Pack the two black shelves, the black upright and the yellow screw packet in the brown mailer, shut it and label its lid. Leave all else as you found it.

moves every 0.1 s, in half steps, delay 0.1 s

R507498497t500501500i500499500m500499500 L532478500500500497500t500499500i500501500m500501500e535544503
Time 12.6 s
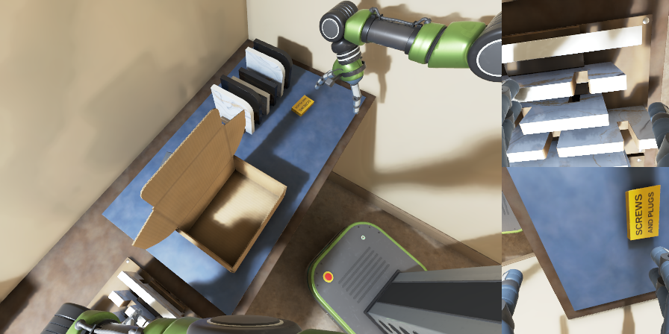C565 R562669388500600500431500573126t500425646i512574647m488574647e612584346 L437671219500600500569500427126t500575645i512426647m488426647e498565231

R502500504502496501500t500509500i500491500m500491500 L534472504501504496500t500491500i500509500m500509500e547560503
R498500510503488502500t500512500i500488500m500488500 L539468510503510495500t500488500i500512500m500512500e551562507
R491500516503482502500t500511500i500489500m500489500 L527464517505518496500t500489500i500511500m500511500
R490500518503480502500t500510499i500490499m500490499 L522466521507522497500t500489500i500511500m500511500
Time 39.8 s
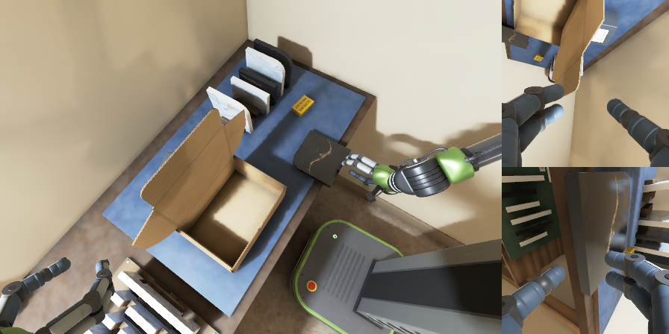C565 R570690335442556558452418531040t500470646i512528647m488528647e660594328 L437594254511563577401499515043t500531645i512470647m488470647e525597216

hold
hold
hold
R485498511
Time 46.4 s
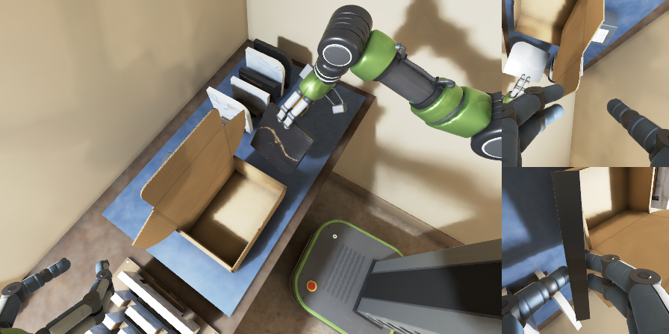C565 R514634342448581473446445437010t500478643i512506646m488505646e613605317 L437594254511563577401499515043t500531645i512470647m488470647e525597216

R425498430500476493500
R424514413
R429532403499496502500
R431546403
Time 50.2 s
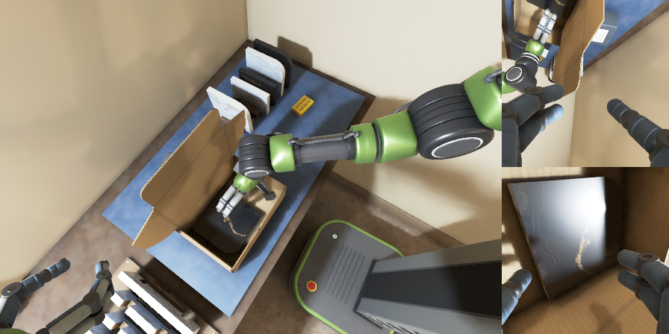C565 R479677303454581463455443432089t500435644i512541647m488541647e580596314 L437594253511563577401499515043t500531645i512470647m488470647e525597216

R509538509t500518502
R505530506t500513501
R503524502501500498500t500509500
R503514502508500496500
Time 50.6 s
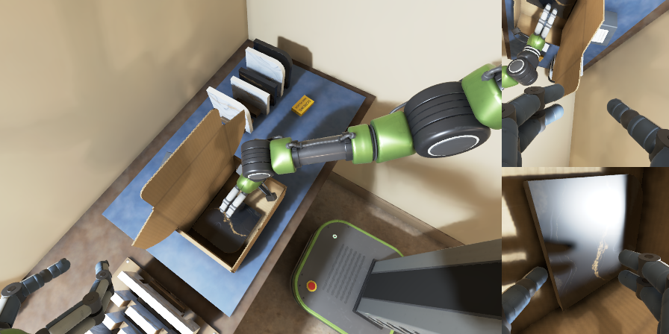C565 R480684304454581463455443432071t500454646i512542647m488542647e578596314 L437594253511563577401499515043t500531645i512470647m488470647e525597216

R506510502514500490500t500502500
R506508502522500486500
R507506505525500481500
R509506509528500481500t500497500
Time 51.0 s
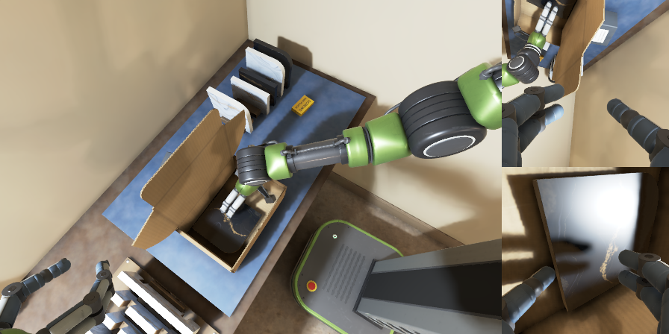C565 R480686305460588472451454426064t500460645i512542647m488542647e573593312 L437594253511563577401499515043t500531645i512470647m488470647e525597216

R510504510528500481500t500496501
R510502510521500488500t500495501
Rt500495500
hold
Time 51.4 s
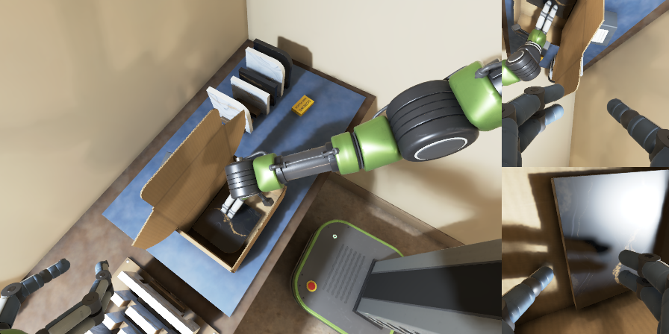C565 R482687306468593484447469421067t500457646i512542647m488542647e567589310 L437594253511563577401499515043t500531645i512470647m488470647e525597216

hold
hold
R501466498505500496500t500503500i500496500m500496500
R502432501510500492500t500512500i500488500m500488500
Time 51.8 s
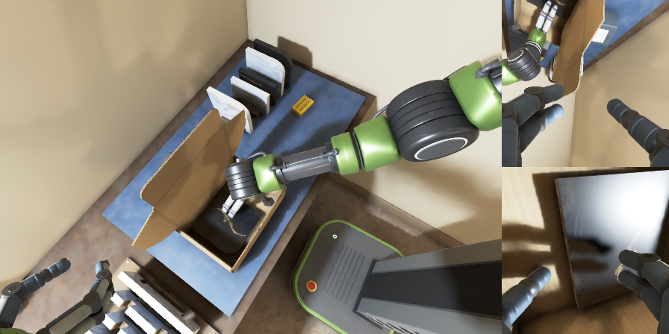C565 R482687307468594485447469421069t500455645i512542647m488542647e567589309 L437594253511563577401499515043t500531645i512470647m488470647e525597216

R506398516513500492500
R518386537510498492500t500512500i500488500m500488500
R534386563509498494500i500494500m500495500
R549398586509498494500t500505500i500494500m500494500
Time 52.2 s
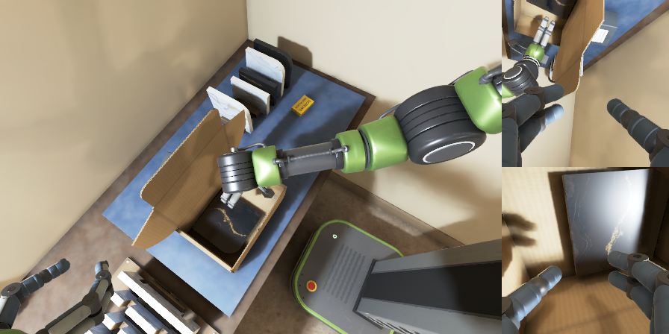C565 R483670310473596491447477419045t500468645i512530647m488529647e572592310 L437594253511563577401499515043t500531645i512470647m488470647e525597216

R560418606508498496500t500505500
R568436616506496495500t500508498i500493498m500493498
R567452623505496496500t500503500i500499500m500499500
R566464629
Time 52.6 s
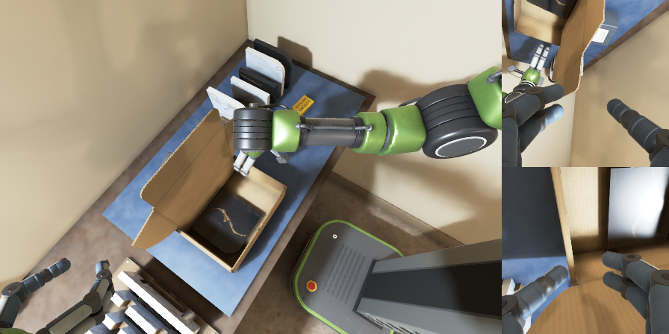C565 R493656328476597494448482417032t500475645i512524646m488524646e583598315 L437594253511563577401499515043t500531645i512470647m488470647e525597216

R561472633504498501500
R555478637506498499500
R546480640
R539482642504500498500
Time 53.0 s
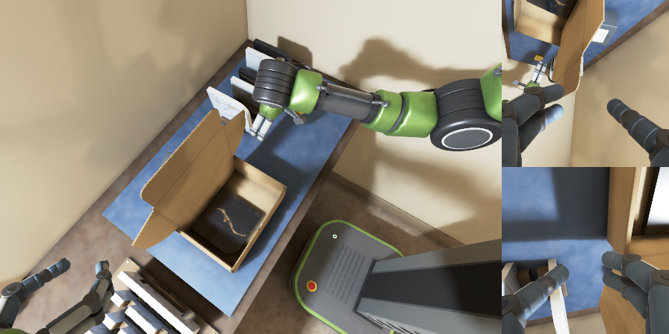C565 R503652351476597496449484416034t500474645i512525647m488525647e591601320 L437594253511563577401499515043t500531645i512470647m488470647e525597216

R531484644502502497500
R522484645503502495500
R515484645503502495500
R511486647503504495500
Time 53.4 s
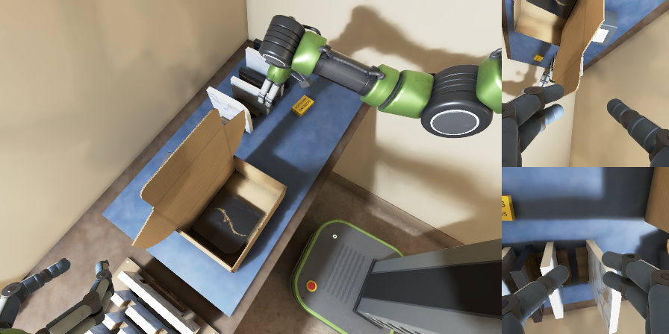C565 R508649380479598497448486416034t500474645i512525647m488525647e588599329 L437594253511563577401499515043t500531645i512470647m488470647e525597216

R509490648
R507492647505504496500
R502496646
R501498645506502499500
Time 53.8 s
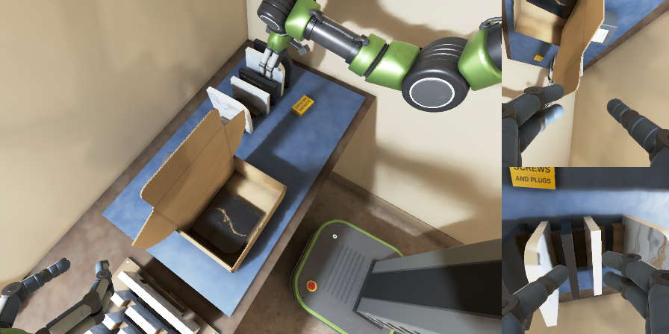C565 R508647406481598499446489417034t500474645i512525647m488525647e581593342 L437594253511563577401499515043t500531645i512470647m488470647e525597216

R503500642506502499500
R506502631504502501500
R505514604504502501500
R505526572
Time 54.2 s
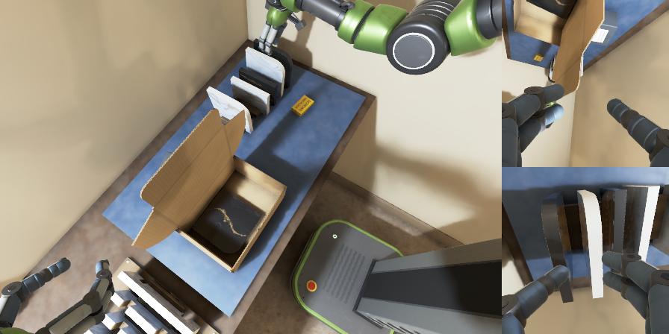C565 R509648429481598501445490417034t500474645i512525647m488525647e574583356 L437594254511563577401499515043t500531645i512470647m488470647e525597216

R504524537
hold
R502500501
R502498497502500501500
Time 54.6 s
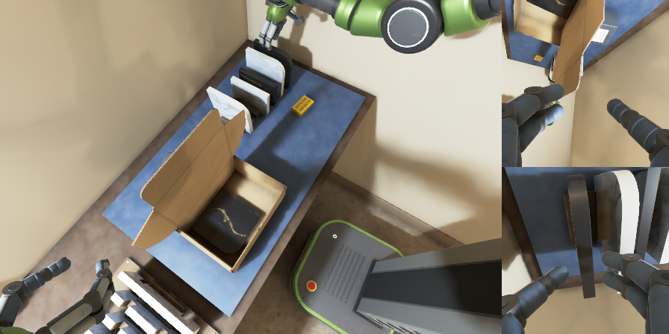C565 R509652434481598502445491417034t500474645i512525647m488525647e572579360 L437594254511563577401499515043t500531645i512470647m488470647e525597216

hold
hold
R503510500t500504500i500495500m500495500
R503522500t500505500
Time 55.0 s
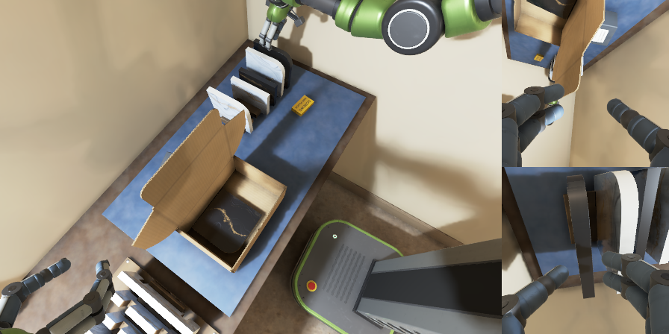C565 R509652434481598502445491417034t500474645i512525647m488525647e572580359 L437594254511563577401499515043t500531645i512470647m488470647e525597216

R503530500t500505500i500494500m500494500
R504530498t500505500i500494500m500494500
R504524498t500505500i500494500m500495500
R503516500t500505500i500494500m500494500
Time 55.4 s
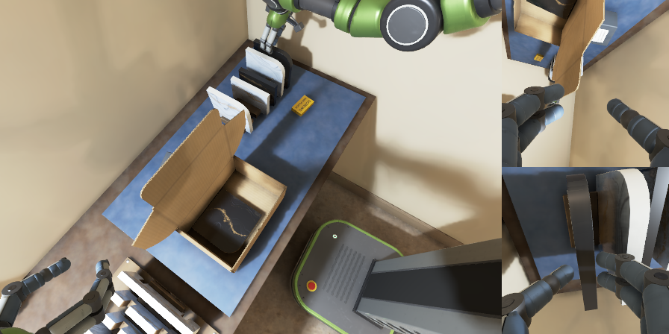C565 R509657434481598502445491417021t500480645i512518647m488518647e571578360 L437594254511563577401499515043t500531645i512470647m488470647e525597216

Rt500505500i500494500m500494500
Rt500505500i500494500m500494500
Rt500506498i500495498m500495498
Rt500518491i500486493m500486493
Rt500529483i500477488m500477488
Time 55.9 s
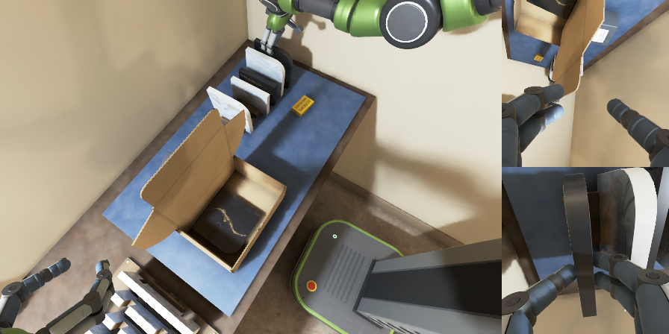C565 R509658434481598503445491417013t500484646i512514647m488514647e570577361 L437594253511563577401499515043t500531645i512470647m488470647e525597216

Rt500532480i500474486m500474486
hold
Rt500530482i500473487m500474487
R504496498
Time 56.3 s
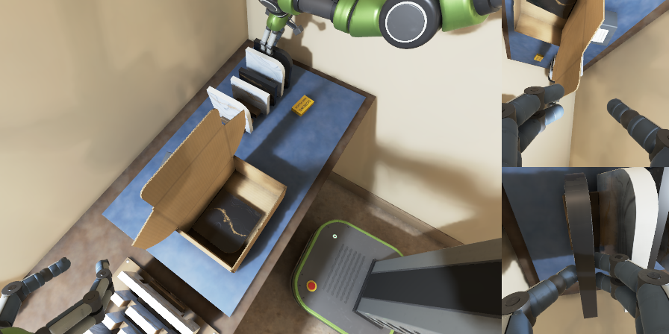C565 R509659434481598502445491417010t500486644i512514646m488514646e571577361 L437594254511563577401499515043t500531645i512470647m488470647e525597216

Ri500473486
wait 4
R502496497
hold
hold
hold
R518478488504500498500
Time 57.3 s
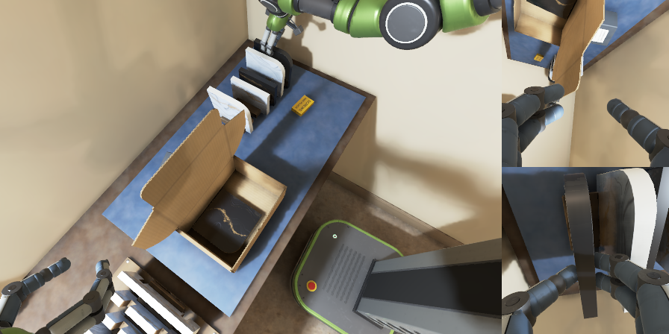C565 R509659434481598502445491417010t500486644i512514646m488514646e571578360 L437594254511563577401499515043t500531645i512470647m488470647e525597216

R537460475508500496500
R567452454510500497500
R591456440508500499500
R608464429504500501500
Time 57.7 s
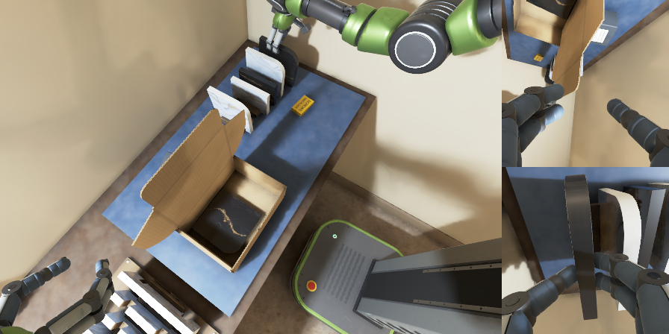C565 R518653427482598507445496417010t500486644i512514646m488514646e582590350 L437594254511563577401499515043t500531645i512470647m488470647e525597216

R612468427503500502500
R613470426502500504500
R610472423
R599470415499500504500
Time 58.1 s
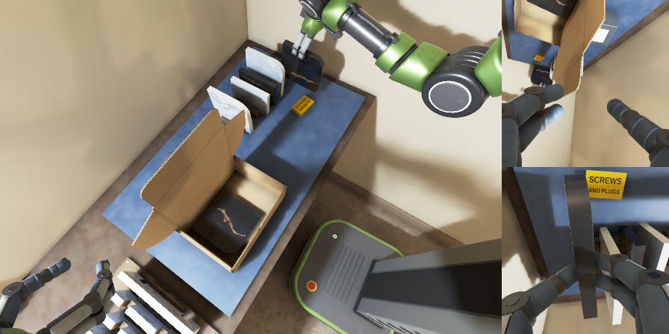C565 R537647415480598509445496417010t500486644i512514646m488514646e600601334 L437594254511563577401499515043t500531645i512470647m488470647e525597216

R577470405495500507500
R533470394489500509500
R486470388481500509500
R449472388478500511500
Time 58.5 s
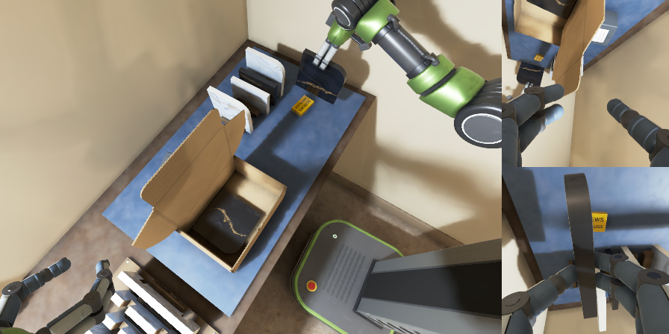C565 R546643399477597505445491417010t500486644i512514646m488514646e610604324 L437593254511563577401499515043t500531645i512470647m488470647e525597216

R431474390476500513500
R425476391475498514500t500529483m500473486
R425476391474498513500
R425474391474498513500
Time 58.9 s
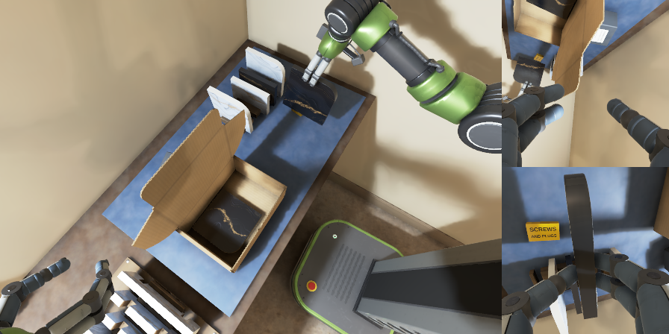C565 R533639377469595491447474419010t500486644i512514646m488514646e610604321 L437594254511563577401499515043t500531645i512470647m488470647e525597216

R426474389474500513500
R426474389475500514500
R425476391476500513500
R423478390476498513500
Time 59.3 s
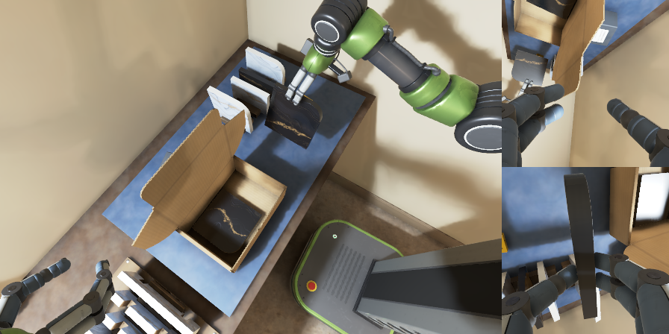C565 R520635358462590478449460424010t500486644i512514646m488514646e606604321 L437594253511563577401499515043t500531645i512470647m488470647e525597216

R422484392476498513500
R423498390480498511500
R423514390484500508500
R424528393
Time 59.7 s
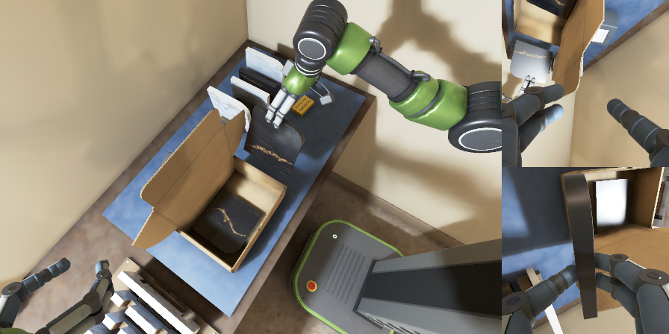C565 R506634339457584468453449429010t500486644i512514647m488514646e601603320 L437594254511563577401499515043t500531645i512470647m488470647e525597216

R424540395
R426546397496500502500
R426548397495500504500
R428548398
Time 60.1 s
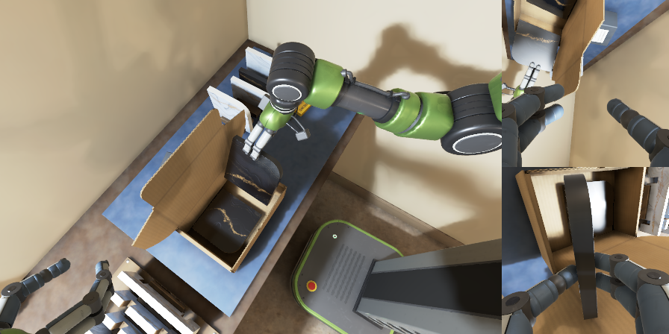C565 R495641323456583466453447430010t500486644i512514647m488514646e596602319 L437594253511563577401499515043t500531645i512470647m488470647e525597216

R428546401
R436544411498500503500
R445538422
R458530441496500502500
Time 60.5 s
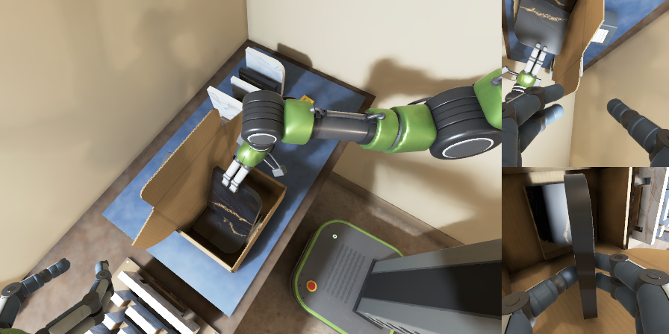C565 R483650306456582465454445430010t500486644i512514647m488514646e587599315 L437594253511563577401499515043t500531645i512470647m488470647e525597216

R469522457
R477520469
R482518473498500503500
R483520476
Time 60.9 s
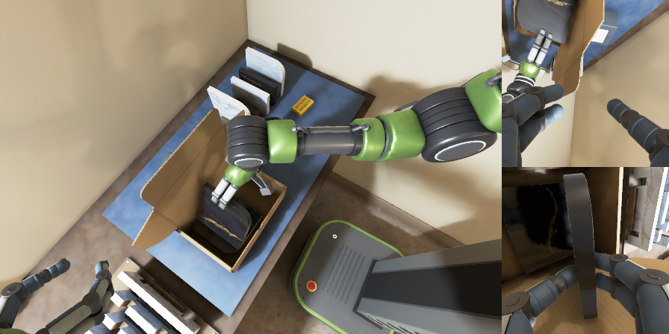C565 R476655298455582464454444431010t500486644i512514647m488514646e580596312 L437594253511563577401499515043t500531645i512470647m488470647e525597216

R484518477
R490512483
hold
R503500500497500500500
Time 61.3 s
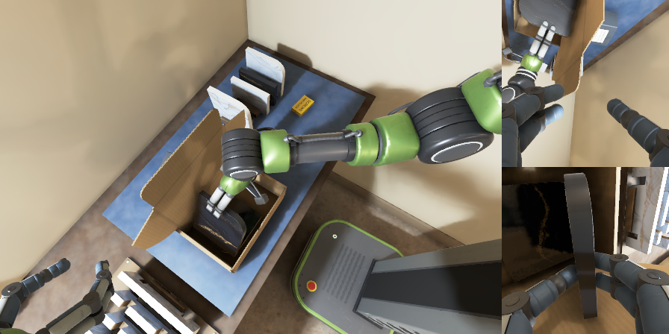C565 R474657295454581463454443432010t500486644i512514646m488514646e577595311 L437594253511563577401499515043t500531645i512470647m488470647e525597216

R504500501
hold
hold
Rt500528484i500472485
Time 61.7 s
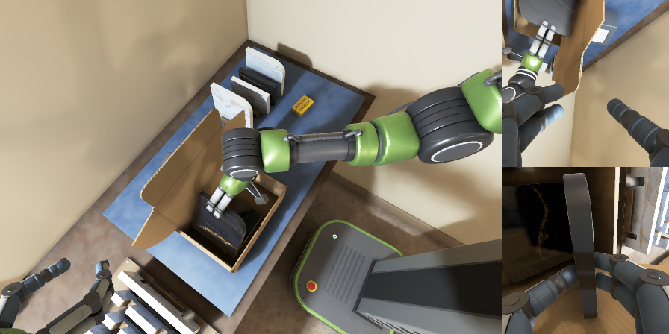C565 R474658295454581462454442432010t500486644i512514646m488514646e577595311 L437594253511563577401499515043t500531645i512470647m488470647e525597216

hold
hold
hold
hold
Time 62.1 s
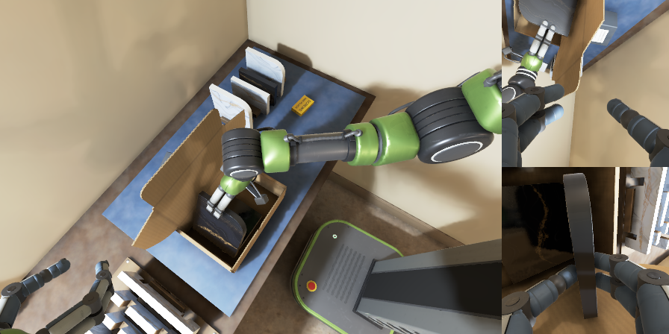C565 R474658294454581462454442432010t500486644i512513646m488514646e577595311 L437594253511563577401499515043t500531645i512470647m488470647e525597216

hold
R507502505t500518492i500483493m500483493
R510504510t500503499i500497499m500497499
R514510515499500502500t500499500i500501500m500501500
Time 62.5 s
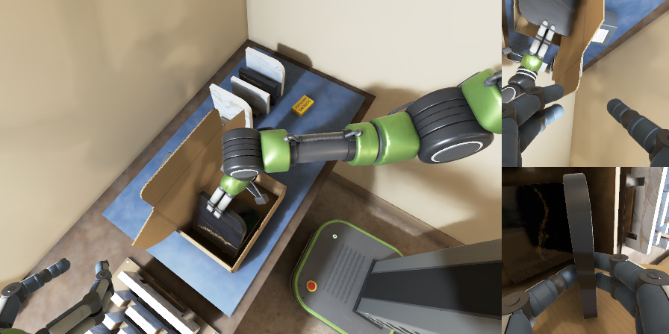C565 R474658295454581462454442432011t500485645i512514647m488514646e578595312 L437594253511563577401499515043t500531645i512470647m488470647e525597216

R516516519t500498500i500503500m500503500
R518524523498500503500t500498500i500504500m500504500
R519528525t500494500i500507500m500507500
R520534527496500502500t500484500i500515500m500515500
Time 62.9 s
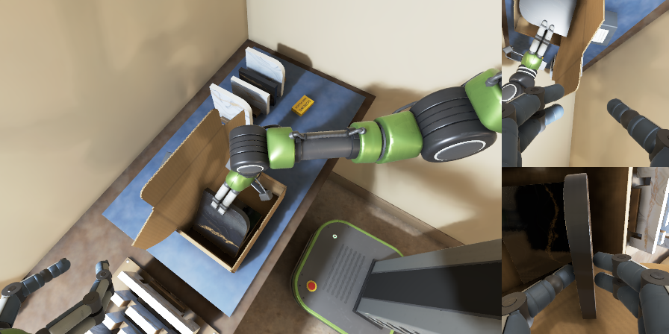C565 R477662299453580461455441433020t500481645i512518647m488518647e581597313 L437594253511563577401499515043t500531645i512470647m488470647e525597216

R519538525496500502500t500472499i500522500m500521500
R517544524496500502500t500469498i500521500m500521500
R517544521496500502500t500475497m500514500
R516546519496500502500t500484498
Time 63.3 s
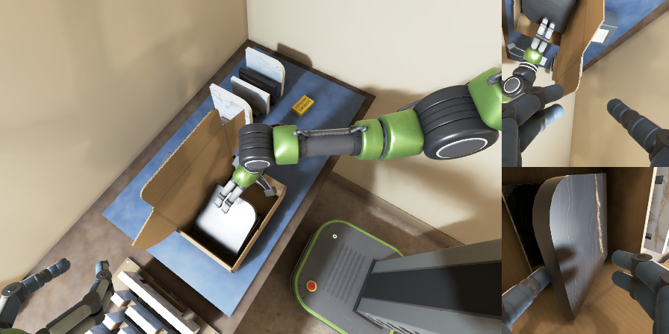C565 R479669303452578459456439434073t500449644i512539647m488539647e583598315 L437594253511563577401499515043t500531645i512470647m488470647e525597216

R515546518498500503500t500493499
R512544514498500503500t500508502
R509540509t500513503
R507530505t500513502
